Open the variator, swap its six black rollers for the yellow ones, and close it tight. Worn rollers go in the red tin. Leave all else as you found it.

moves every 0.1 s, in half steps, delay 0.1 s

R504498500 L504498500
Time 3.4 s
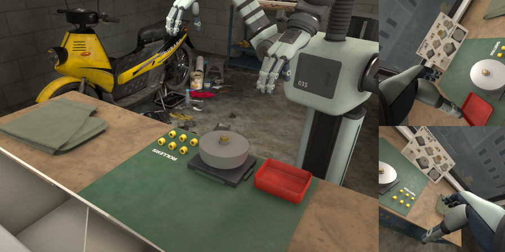C529 R496552482501600500425500434080t513490603i518589604m503590605r489590602e538521556 L546563407500600500575500566081t513510603i518411604m503411605r489410602e631516418

B501496504
B504485514
R500500502 L500500502 B508471528
B511458540
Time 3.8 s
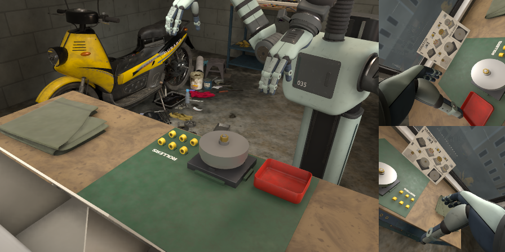C529 R495551479500600500427500432080t513490603i518589604m503590605r489590602e536521556 L547562406500600500573500568081t513510603i518411604m503411605r489410602e630516419

B514450547
B515447550
B515449548
B512456542
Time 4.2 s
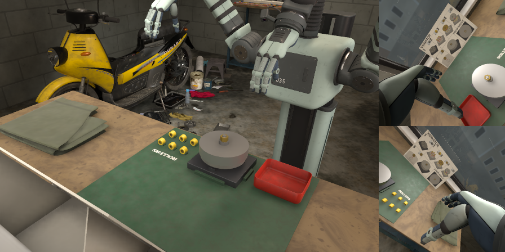C529 R479552474501600499437500423080t513490603i518589604m503590605r489590602e512521555 L540563409501600500564500577081t513510603i518411604m503411605r489410602e624516431

B509467531
B505482518
hold
hold
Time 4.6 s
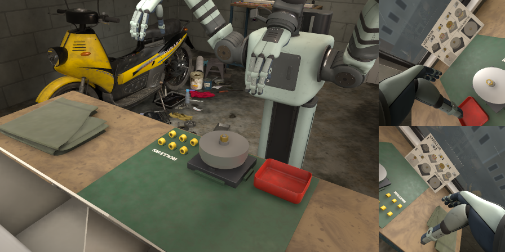C529 R471552469501600500443500418080t513490603i518589604m503590605r489590602e496521551 L538563408501600500557500582081t513510603i518411604m503411605r489410602e619516439

hold
hold
hold
hold
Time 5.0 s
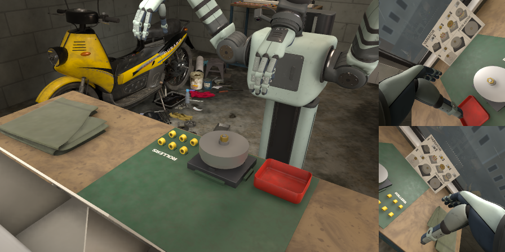C529 R473552469501600500443500418080t513490603i518589604m503590605r489590602e496521551 L539563408500600500557500582081t513510603i518411604m503411605r489410602e619516439

hold
hold
hold
Li499500500m500506500r500501500
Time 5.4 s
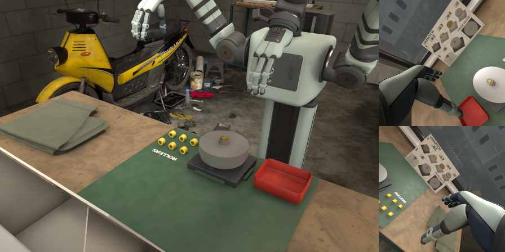C529 R472552469501600500443500418080t513490603i518589604m503590605r489590602e496521552 L539563408500600500557500582081t513510603i518411604m503411605r489410602e618516439

Li498500500m500528495r500517501
Li496500500m501547477r501544490
Li496500500m502545463r502554465
Lm502526466r502539456
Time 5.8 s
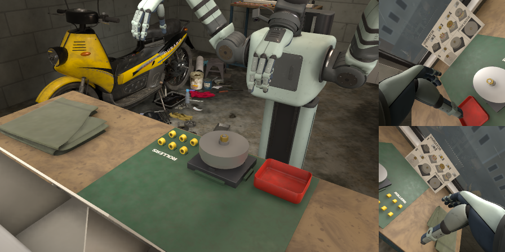C529 R472552469501600500443500418080t513490603i518589604m503590605r489590602e496521552 L539563408500600500557500582068t513510603i515411604m503447594r490440600e618516439

Lr501516466
Lm500502492r501502485
Lm500501495r500501495
Lm500500496r500499496
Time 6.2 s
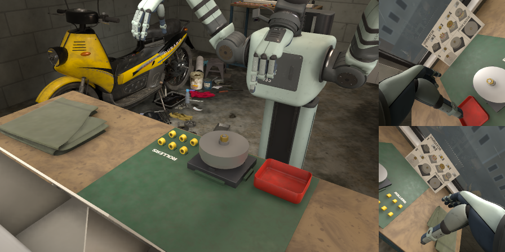C529 R472552469501600500443500418080t513490603i518589604m503590605r489590602e496521552 L539563408500600500557500582060t513511603i513412604m505463566r492467559e618516439

Rr500499500
Ri501500500m501500500r500483501
Ri502500500r501456489
Rm502500500r502446464
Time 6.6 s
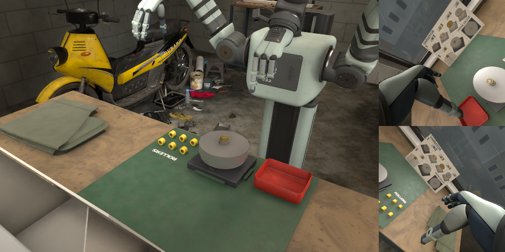C529 R472552469501600500443500418080t513490603i518589604m504590605r489581603e496521552 L539563408500600500557500582060t513511603i513412604m505463562r491466556e618516439

Rr502462455
Rr501485464
hold
Rr500500494
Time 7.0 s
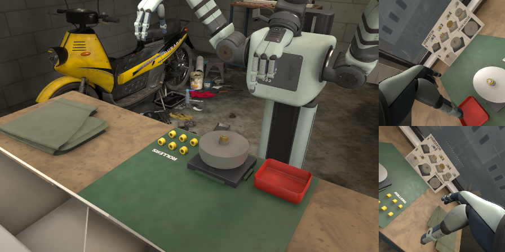C529 R472552469501600500443500418080t513490603i520589604m505590605r491534559e496521552 L539563408500600500557500582060t513511603i513412604m505463562r491466556e618516439

R502500500t500501500i500496501m500498500 L500500502500502500500t500498501i500502501
R504504496t500505501i500492501m500495500 L494510506500514500500t500495501i500505501
R503512488500496500500t500508501i500489501m500492500 L486520511500530500500t500492501i500509501
R505522478500488500500t500510501i500489500m500490500 L485526513500550500500t500489501i500510500
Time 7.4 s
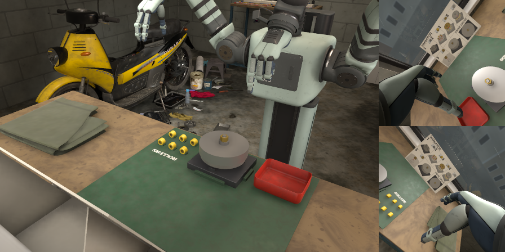C529 R472552468501600500443500418080t513492604i520583605m505587605r491534555e496521551 L537564409501600500563500578056t513508604i513416605m505463562r491466556e619517439

R504532468500480500500t500511500i500490500m500489500 L483526513500568502500t500490501i500510500
R506540460500466502500t500511500i500489500m500488500 L485526513502576502500i500510500
R506548452500456502500t500512500i500495500m500488500 L485524513500576502500t500494499i500511500
R506554448500450500500t500506500i500496500m500495500 L483524513500578500500t500493499i500512500
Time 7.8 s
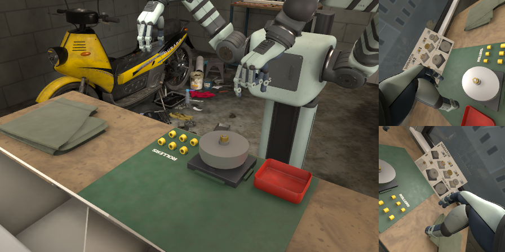C529 R473560461500600500460500408054t513505604i520570606m505573605r491534555e492524549 L533570412500600500592500539039t513497605i513429606m505463562r491466556e624522431

R504554448500448500500t500505500i500498500m500495500 L483524513500578500500t500491500i500510500
R503554446498446500500t500512499i500493499m500495499 L483526513500576500500t500491500i500505500
R505554446498446500500t500501500i500499500m500499500 L485526513500576502500t500491500i500503500
R507554446500448500500t500506500i500496500m500496500 L485526513500578502500t500497499i500506499
